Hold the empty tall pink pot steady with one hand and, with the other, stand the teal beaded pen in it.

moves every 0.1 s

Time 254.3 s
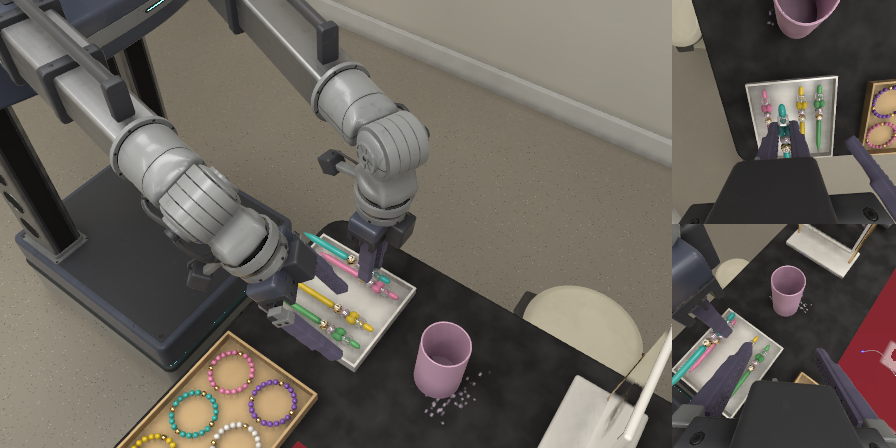C551 R504666344554584496491500400080e454613366 L515676369495600504440500420013e505613388

hold
hold
hold
R501497501499500499500 L506499496496502498500
R502496500499500498500 L512499491492503496500
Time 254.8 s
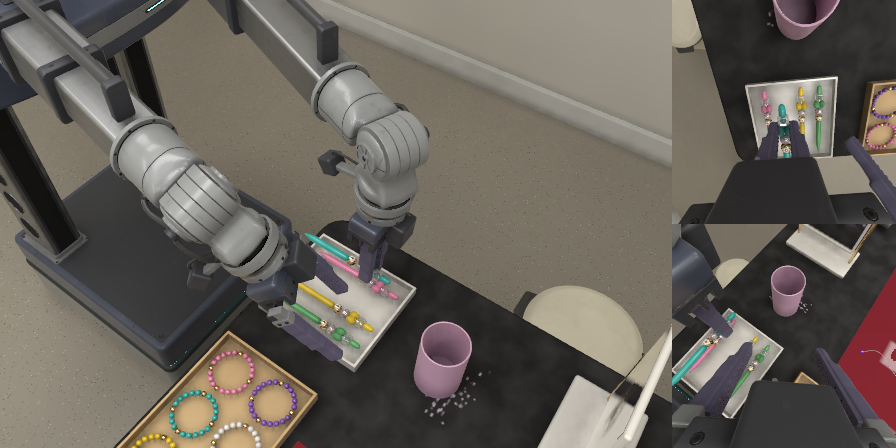C551 R504666344554584495491500400080e454614366 L515676368495600503439500420013e505614388

R504495500500499497500 L518498486488505494500
R505495500500499497500 L521496482485506493500
R506494500500500497500 L523494479483507492500
R506494501499500497500 L522491479482507491500
R506494500499500496500 L521488479482507491500
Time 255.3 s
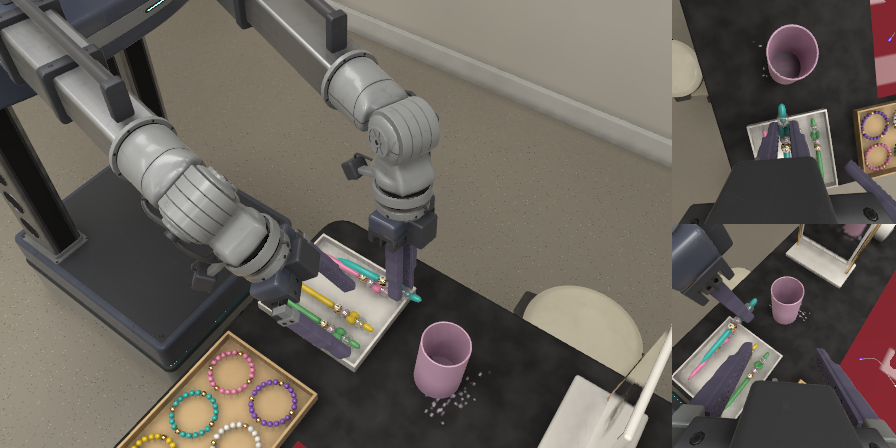C551 R507664344559581495492500400080e454614366 L526675359507597478431489429013e508614394

R506494500500500496500 L520486480482507491500
R506494500500500496500 L519483480483507491500
R506494500499500497500 L517481481483507492500
R506493501499500496500 L515478482483507492500
R506493501500500496500 L514476483482507492500
